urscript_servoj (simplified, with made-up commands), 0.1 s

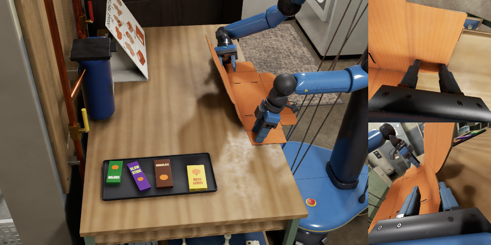R joints 23 15 47 73 -100 71, 461 -147 834, 10 98 -17, 97 -14 -20, 44. L joints 3 -12 104 2 -77 -7, 421 228 798, 28 -2 -96, 6 100 0, 44. Torso joints 734. Base. Camera 831 1335 1822, -10 -76 -65, -99 12 1
right: servoj([0.3949, 0.2568, 0.8134, 1.2793, -1.7368, 1.2321])
right: rq_move(137)
left: servoj([0.0597, -0.2034, 1.8166, 0.0337, -1.3377, -0.1223])
left: rq_move(135)
set_torso([0.734])
set_base([0.000, 0.000, 0.0000])

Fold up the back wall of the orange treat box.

right: servoj([0.4005, 0.2689, 0.7958, 1.2760, -1.7360, 1.2558])
left: servoj([0.0586, -0.1989, 1.7911, 0.0368, -1.3157, -0.1236])
left: rq_move(134)
set_base([0.000, 0.000, -0.0002])
